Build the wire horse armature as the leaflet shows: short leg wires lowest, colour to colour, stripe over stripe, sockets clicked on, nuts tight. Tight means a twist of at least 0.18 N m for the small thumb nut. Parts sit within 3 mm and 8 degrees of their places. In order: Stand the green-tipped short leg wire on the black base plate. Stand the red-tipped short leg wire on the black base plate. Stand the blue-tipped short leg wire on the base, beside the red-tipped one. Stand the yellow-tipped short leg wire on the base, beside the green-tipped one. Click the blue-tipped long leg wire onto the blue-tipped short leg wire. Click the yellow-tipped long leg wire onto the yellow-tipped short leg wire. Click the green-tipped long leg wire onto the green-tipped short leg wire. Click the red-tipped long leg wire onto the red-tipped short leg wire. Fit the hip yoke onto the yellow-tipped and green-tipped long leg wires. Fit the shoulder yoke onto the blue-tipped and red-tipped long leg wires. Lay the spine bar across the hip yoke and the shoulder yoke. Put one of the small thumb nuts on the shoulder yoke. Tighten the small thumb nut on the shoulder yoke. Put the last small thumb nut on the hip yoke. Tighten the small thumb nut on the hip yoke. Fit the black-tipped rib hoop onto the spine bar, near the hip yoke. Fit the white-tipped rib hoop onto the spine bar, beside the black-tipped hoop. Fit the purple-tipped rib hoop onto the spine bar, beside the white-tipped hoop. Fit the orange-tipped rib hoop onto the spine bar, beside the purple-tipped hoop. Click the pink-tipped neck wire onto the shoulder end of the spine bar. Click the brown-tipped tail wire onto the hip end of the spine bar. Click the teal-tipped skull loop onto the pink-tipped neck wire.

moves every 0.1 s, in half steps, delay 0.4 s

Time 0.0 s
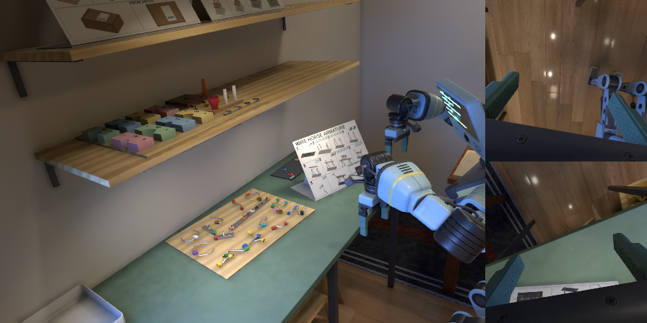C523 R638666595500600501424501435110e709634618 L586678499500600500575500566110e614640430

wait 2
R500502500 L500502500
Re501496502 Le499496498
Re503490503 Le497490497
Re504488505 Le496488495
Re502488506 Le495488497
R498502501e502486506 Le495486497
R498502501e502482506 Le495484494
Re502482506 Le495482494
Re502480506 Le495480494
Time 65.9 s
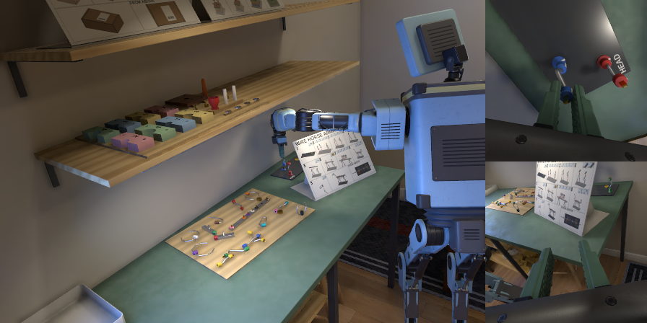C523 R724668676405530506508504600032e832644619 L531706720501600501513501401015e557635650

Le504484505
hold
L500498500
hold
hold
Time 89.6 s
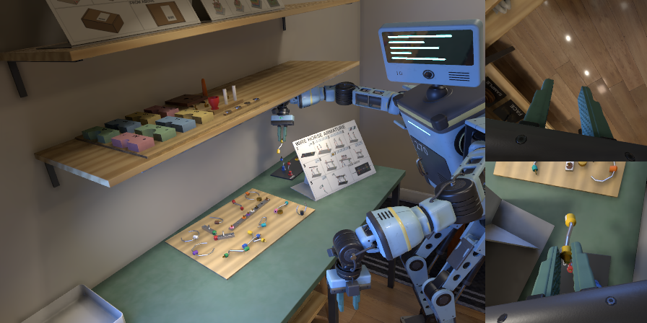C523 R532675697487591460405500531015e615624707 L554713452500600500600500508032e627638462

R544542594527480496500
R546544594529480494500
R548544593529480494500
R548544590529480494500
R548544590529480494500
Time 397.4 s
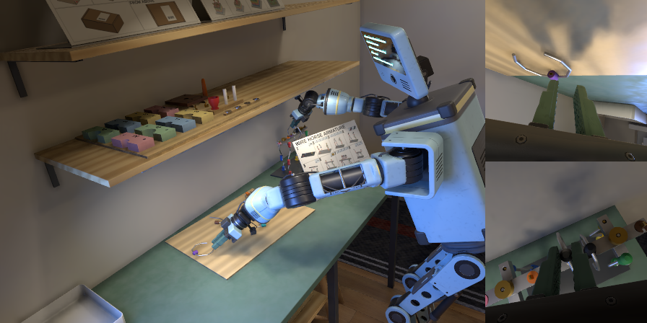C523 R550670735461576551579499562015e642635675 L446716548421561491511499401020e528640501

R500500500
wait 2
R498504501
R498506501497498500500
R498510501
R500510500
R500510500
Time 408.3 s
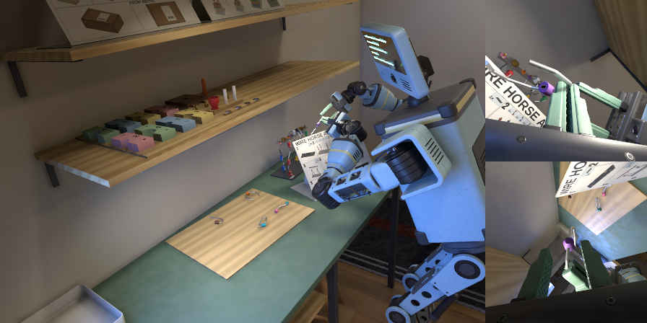C523 R580641668420548464558576472036e691652687 L576638660452498588564431533003e562677557

hold
R500500500
hold
R500500500500500500464
hold
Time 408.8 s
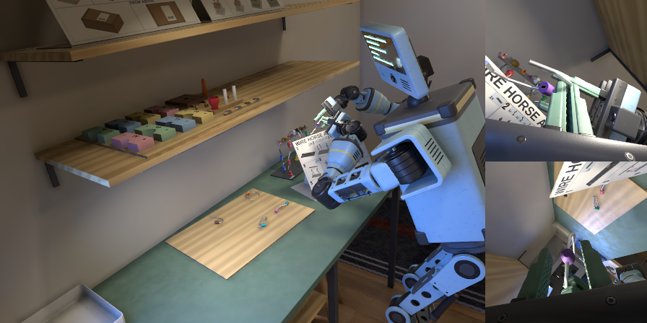C523 R572646664422549461561574471036e684654686 L576638660452498588564431533003e562677557

hold
hold
hold
hold
L500502500500500500517
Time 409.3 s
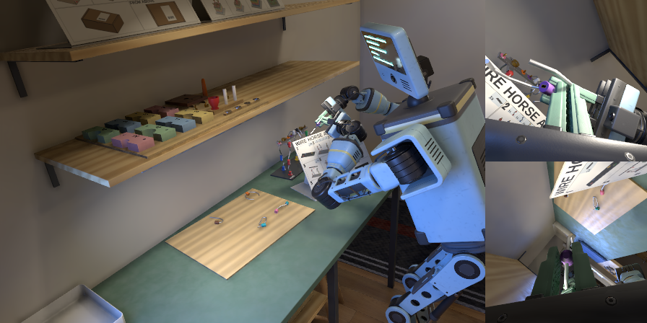C523 R572646664422549461561574471015e684654686 L576638660452498588564431533003e562677557

hold
L500500500
hold
L505500488
L517500468
R498500504503500503500 L523502455497502505500
R493498516509500511500 L522500454492504519500e475496479
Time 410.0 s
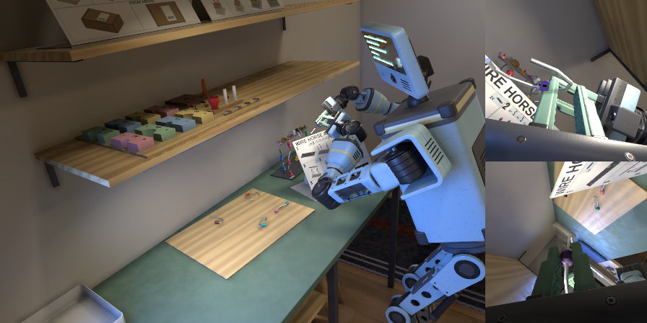C523 R572646664422549461561574471015e684654686 L576638660452498588564431533020e562677557

R486496530517500517500 L513500466487506529500
R481494539522500523500 L506500482485508533500
R477492547524500527500 L501500492484508534500
R475494554527500527500 L499500493485508533500
R474494563530500524500 L499500493485508533500e463464484
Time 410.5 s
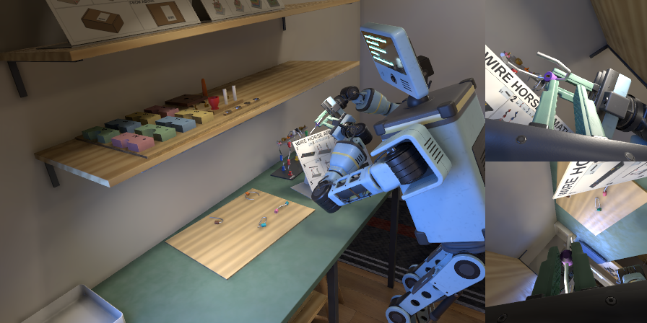C523 R572646664421548462559576473015e684654686 L580638653454498589567434533020e560678553

R472496573531500521500 L499500493485508533500
R471500584532500520500 L499498493484508534500
R467504592534502516500 L499502493484508534500
R466504598536502515500 L499502493484508534500
R468506596537502514500 L499502493485508533500e470456486
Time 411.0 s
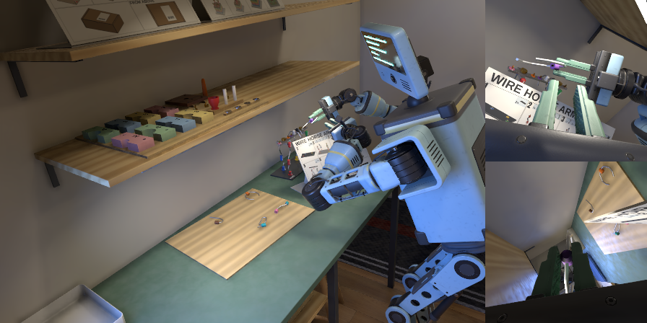C523 R565644679411536472539592494015e683657685 L581638648461497592587465535020e550671549

R468510591537504511500 L499500493485510533500
R470510579538504508500 L499500493485508533500
R472512567539504504500 L499502493484508534500
R475514554540504501500 L499502493484508534500
R476514543538504499500 L498502491485508533500
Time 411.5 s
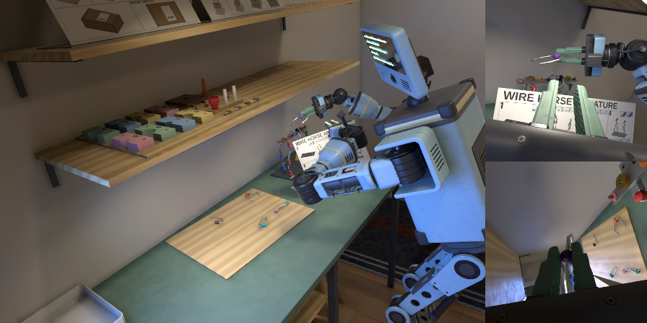C523 R556645703406529482525594524015e673658684 L580638646469500595595498531020e542661545

R478516533537504495500 L498502491484508531500e482450484
R482516528538504492500 L498502491483508532500e483446486
R485514523537502488500 L499500493485508533500e485450489
R490516519534500485500 L501504492485510533500
R491510515533500483500 L498502491484508534500
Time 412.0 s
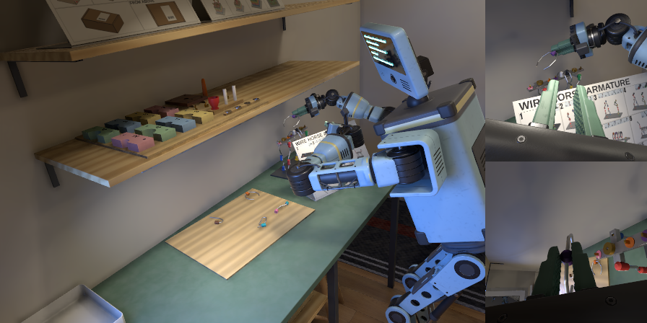C523 R549649720405530495522581554015e663655682 L580639644475505597592532522020e536650541

R495508509533498480500 L498500491484508534500
R496508508531498477500 L498502491485508533500
R499506508529498476500 L498502491485508533500
R498506507528498474500 L498504491484508534500e498448491
R499506506528498474500 L498504491484508534500e500442490
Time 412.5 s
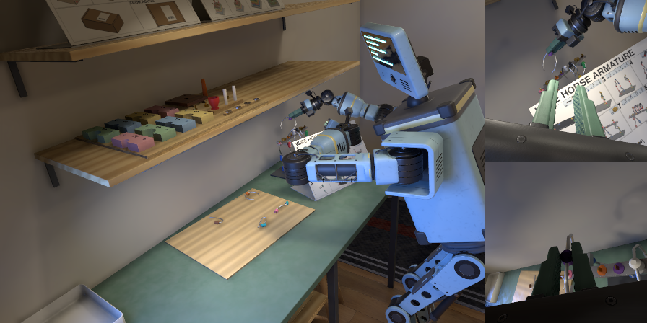C523 R545652725408539506530558576015e659650682 L580639642480511597581558510020e533637537

R501504507529498476500 L498502491485508533500
R501504507528500477500 L498502491485508533500
R501504504522500479500 L495504491484508534500
R500506503516498484500 L495502491483508532500
R500512503511500491500 L497502490484508531500
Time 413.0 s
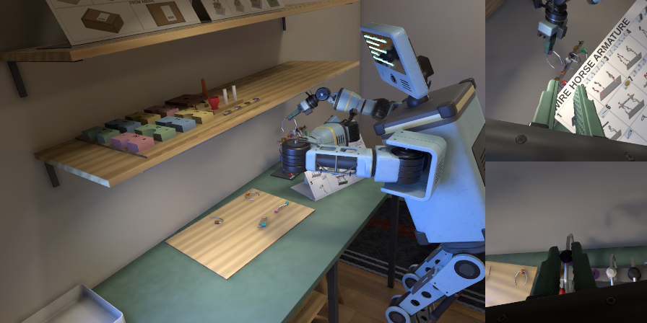C523 R544654727419555519537524590015e655643681 L579640639482520596556582493020e532624535

R501514502506500495500 L498502491485508533500
L496502493485508533500
Re501500502 L495502491484508534500e515448496
R500500500 L495502491484508534500e519446498
L497500490485508533500
